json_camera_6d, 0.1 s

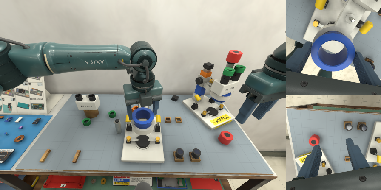R 279 54 329, 0 79 61, -96 16 -21, 46. L 0 65 444, 0 77 64, 97 -16 19, 77. Base. Head 0 38. Camera 1332, 0 -79 -61
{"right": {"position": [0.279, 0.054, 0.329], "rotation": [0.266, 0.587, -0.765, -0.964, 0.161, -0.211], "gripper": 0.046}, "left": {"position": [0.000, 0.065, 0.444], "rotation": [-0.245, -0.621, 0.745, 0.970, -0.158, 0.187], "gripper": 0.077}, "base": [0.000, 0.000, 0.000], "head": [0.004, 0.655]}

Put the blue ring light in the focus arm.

{"right": {"position": [0.279, 0.054, 0.329], "rotation": [0.266, 0.587, -0.765, -0.964, 0.161, -0.211], "gripper": 0.046}, "left": {"position": [0.000, 0.077, 0.454], "rotation": [-0.245, -0.620, 0.745, 0.969, -0.159, 0.187], "gripper": 0.068}, "base": [0.000, 0.000, 0.000], "head": [0.004, 0.655]}
